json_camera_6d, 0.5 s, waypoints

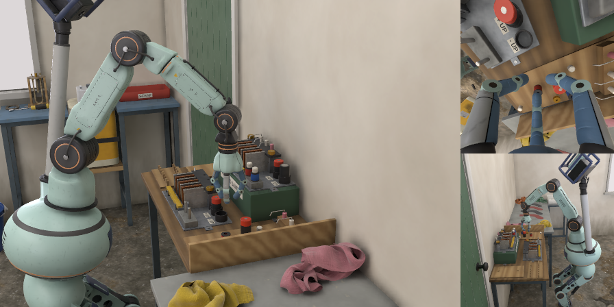R -6 133 1654, 0 94 34, 80 20 -56, 34, tips 0 -25 147, 22 12 146, -22 12 146. Base. Camera 782, -1 -94 -33
{"arm": {"position": [-0.006, 0.133, 1.654], "rotation": [0.594, -0.272, 0.757, 0.805, 0.197, -0.560], "gripper": 0.034, "thumb": [0.000, -0.025, 0.147], "index": [0.022, 0.012, 0.146], "middle": [-0.022, 0.012, 0.146]}, "base": [0.000, 0.000, 0.000]}

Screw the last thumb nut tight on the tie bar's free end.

{"arm": {"position": [0.021, 0.171, 1.596], "rotation": [-0.103, -0.325, 0.940, 0.995, -0.038, 0.096], "gripper": 0.035, "thumb": [0.000, -0.025, 0.147], "index": [0.022, 0.012, 0.146], "middle": [-0.022, 0.012, 0.146]}, "base": [0.000, 0.000, 0.000]}
